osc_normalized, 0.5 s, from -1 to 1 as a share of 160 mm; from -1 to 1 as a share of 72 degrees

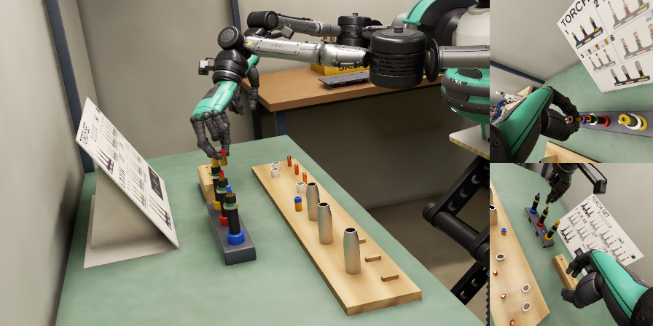R 531 -288 182, 0 0 -100, 85 52 0, 29, tips 15 25 124, 23 69 126, 6 69 125, -10 40 66, -21 39 59. L 646 3 171, -12 18 -98, -85 -52 1, 5, tips 15 -34 124, 24 -51 125, 6 -58 125, -10 -43 56, -22 -42 51. Base. Camera 774 1106 519, -15 -93 -32, -97 20 -12

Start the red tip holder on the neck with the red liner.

[0.000, 0.000, 0.000, 0.000, 0.000, 0.000, 0.40, 0.000, 0.000, 0.000, 0.000, 0.000, 0.000, 0.000, 0.000, 0.000, 0.000, 0.000, 0.000, 0.000, 0.000, 0.000, 0.021, -0.013, -0.025, 0.002, -0.001, 0.005, 1.00, 0.000, 0.014, 0.005, 0.001, -0.013, 0.003, 0.003, -0.010, 0.002, 0.000, 0.000, 0.000, 0.000, 0.000, 0.000, 0.000, 0.000, 0.000]
